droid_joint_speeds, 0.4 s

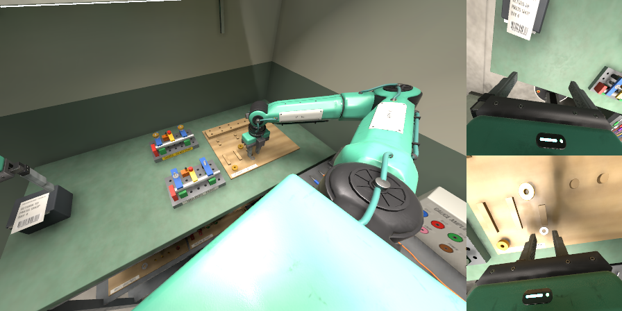R joints 88 84 -103 122 -99 77 -130, 427 -435 910, 0 0 -100, -19 -98 0, 34. L joints 98 48 -86 105 -82 98 -123, 566 237 1093, 0 0 -100, 0 -100 0, 110. Torso joints 650. Base. Head -40 48. Camera 115 -51 1439, 51 -43 -75, -64 -77 0

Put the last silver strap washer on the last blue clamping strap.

[-0.11, -0.04, -0.05, -0.04, -0.09, -0.13, 0.03, 0.69, 0.00, 0.00, 0.00, 0.00, 0.00, 0.00, 0.00, 0.00, 0.000, 0.000, 0.000, 0.000, 0.00, 0.00]
